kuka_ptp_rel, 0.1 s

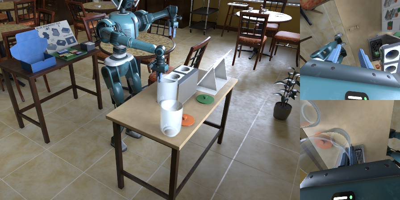R joints 100 33 -113 61 -74 79 -69, 593 -281 256, -1 -1 -100, -100 -5 1, 3. L joints 114 71 -91 127 -71 102 -60, 332 277 391, 0 0 -100, 88 -47 0, 55. Torso joints 466. Base. Camera 1453 -1542 1009, -51 69 -51, 80 60 1

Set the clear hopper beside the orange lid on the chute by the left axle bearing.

R: PTP_REL {A1 3.21, A2 0.15, A3 -0.83, A4 0.34, A5 1.68, A6 2.13, A7 -0.22}
R: GRIP(0.3)
L: PTP_REL {A1 0.96, A2 -0.05, A3 -1.00, A4 -0.06, A5 0.18, A6 -0.24, A7 -0.11}
